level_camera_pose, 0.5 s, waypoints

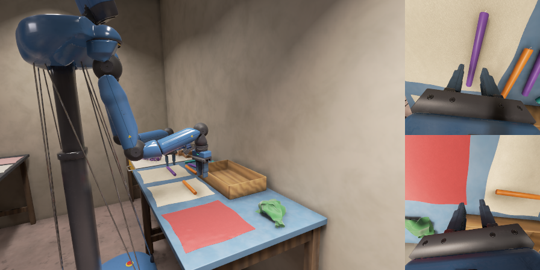R -17 389 1095, 0 100 0, -67 0 74, 32. L -247 471 1566, 1 100 0, 91 -1 42, 39. Base. Camera 541, -1 17 99, 100 4 0
R496597524500600500433500574032 L438618642501600500591499542039 B500500500

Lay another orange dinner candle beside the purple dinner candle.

L439612638501600500590500543040
